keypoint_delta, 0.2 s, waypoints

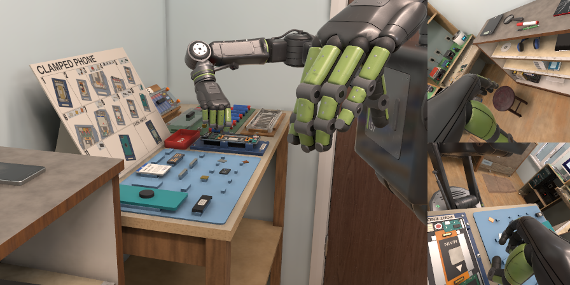R 16 330 1174, 1 100 0, 42 0 -91, 12, tips 17 28 106, 18 66 107, 6 43 74, -10 40 66, -22 39 59. L 126 111 428, 0 100 -1, 81 1 59, 96, tips 15 12 123, 21 -106 124, 4 -106 125, -13 -107 122, -28 -104 102. Base. Camera 388, 0 29 96, 100 -1 0

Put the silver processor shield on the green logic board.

R502501473492500499513499502t500499500i500501500m500500500r500500500l500500500 L500500500
